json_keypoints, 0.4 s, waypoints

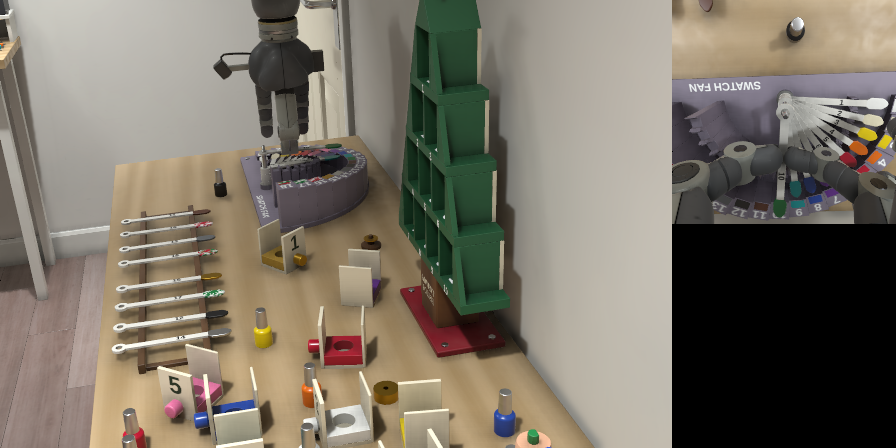R 802 57 72, 0 0 -100, 60 80 0, 1, tips 0 -14 158, 30 106 170, 0 10 160, -30 107 171. Camera -6 -944 513, 61 68 -41, 72 -69 -6
{"arm": {"points": [801.8, 56.9, 191.6, 795.5, 48.3, 71.7, 807.9, 64.8, 71.6], "thumb": [0.0, -13.7, 158.2], "index": [30.3, 105.9, 170.2], "middle": [0.0, 10.3, 160.4], "ring": [-30.3, 106.7, 170.5]}}

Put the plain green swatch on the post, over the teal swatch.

{"arm": {"points": [801.9, 57.3, 189.9, 796.0, 48.7, 69.9, 807.8, 64.8, 69.8], "thumb": [0.0, -10.8, 156.8], "index": [30.3, 105.5, 170.4], "middle": [0.0, 6.4, 158.2], "ring": [-30.3, 106.6, 170.6]}}
